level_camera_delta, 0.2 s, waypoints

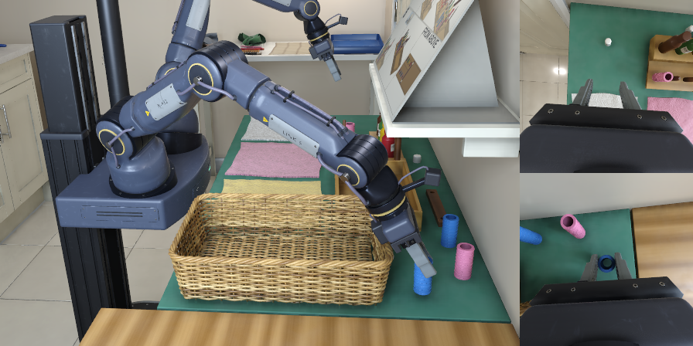R 269 547 873, 52 85 -6, -12 0 -99, 30. L 227 436 1816, 42 91 -5, -12 0 -99, 49. Base. Camera 611, -1 39 92, 100 4 0

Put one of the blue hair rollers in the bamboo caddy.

R498474504498500489496 B500500500
